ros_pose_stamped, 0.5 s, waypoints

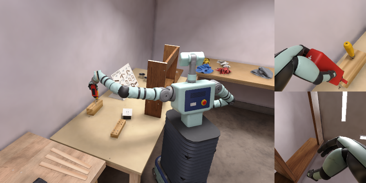R 381 -191 879, 98 17 -10, 10 2 99, 46, tips 12 10 104, 18 69 105, 3 68 105. L 455 714 992, 8 -11 -99, -78 -62 0, 34, tips 27 -18 104, 15 -67 106, 3 -61 104. Base. Camera -1062 879 1787, 82 -31 -47, -33 -94 4
right_pose: {position: {x: 0.3809, y: -0.1911, z: 0.8789}, orientation: {x: 0.476, y: 0.569, z: 0.513, w: 0.431}}
right_gripper: {position: 0.0462}
right_thumb: {thumb_x: 0.0123, thumb_y: 0.0098, thumb_z: 0.1044}
right_index: {index_x: 0.0180, index_y: 0.0689, index_z: 0.1052}
right_middle: {middle_x: 0.0031, middle_y: 0.0684, middle_z: 0.1052}
left_pose: {position: {x: 0.4546, y: 0.7139, z: 0.9922}, orientation: {x: 0.899, y: -0.433, z: 0.061, w: 0.031}}
left_gripper: {position: 0.0337}
left_thumb: {thumb_x: 0.0265, thumb_y: -0.0177, thumb_z: 0.1039}
left_index: {index_x: 0.0151, index_y: -0.0673, index_z: 0.1063}
left_middle: {middle_x: 0.0025, middle_y: -0.0608, middle_z: 0.1043}
base: {forward: 0.0000, left: 0.0000, turn_left: 0.000}

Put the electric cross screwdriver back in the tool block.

right_pose: {position: {x: 0.3815, y: -0.1913, z: 0.8787}, orientation: {x: 0.476, y: 0.569, z: 0.513, w: 0.431}}
right_gripper: {position: 0.0468}
right_thumb: {thumb_x: 0.0116, thumb_y: 0.0101, thumb_z: 0.1042}
right_index: {index_x: 0.0181, index_y: 0.0694, index_z: 0.1052}
left_pose: {position: {x: 0.5019, y: 0.7316, z: 0.9748}, orientation: {x: 0.899, y: -0.434, z: 0.062, w: 0.026}}
left_gripper: {position: 0.0192}
left_thumb: {thumb_x: 0.0238, thumb_y: -0.0415, thumb_z: 0.0966}
left_index: {index_x: 0.0160, index_y: -0.0602, index_z: 0.1056}
left_middle: {middle_x: 0.0034, middle_y: -0.0509, middle_z: 0.1014}
base: {forward: 0.0001, left: 0.0000, turn_left: 0.000}
